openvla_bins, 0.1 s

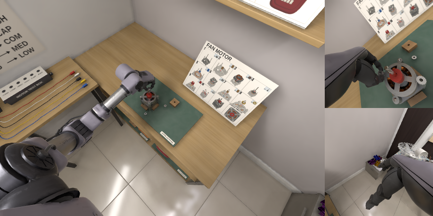R 430 385 463, 12 14 98, 94 32 -16, 96, tips 15 -12 123, 26 105 124, 5 106 125, -16 106 122, -40 102 103. L -78 -118 879, -1 45 89, -75 59 -30, 2, tips 14 -33 124, 21 -57 125, 5 -43 67, -11 -40 59, -27 -38 54. Base. Head 43 63. Camera 833, 0 -45 -89

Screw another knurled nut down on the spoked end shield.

128 128 128 128 128 128 255 128 128 128 128 128 128 128 128 128 128 128 128 128 128 128 129 128 128 128 145 161 0 128 128 128 128 127 129 128 128 128 128 128 128 128 128 128 128 128 128 128 128
